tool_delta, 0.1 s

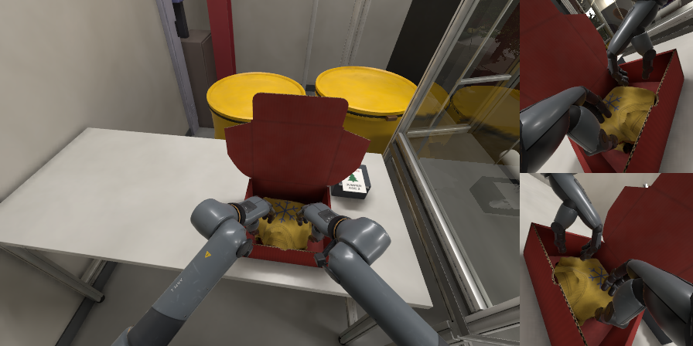R 136 585 343, -8 98 19, -39 -20 90, 33, tips 17 22 124, 26 71 125, 6 72 125, -15 72 121. L 6 587 360, 13 98 14, -65 19 -73, 33, tips 17 -22 124, 26 -71 125, 6 -71 124, -15 -71 121. Base. Head 7 46. Camera 669, 0 72 70, 100 0 0

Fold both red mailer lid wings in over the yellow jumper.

R501498485501499500501t500501500i500500500m500500500r500500500 L501502486499500500501t500500500i500500500m500500500r500500500 B500500500
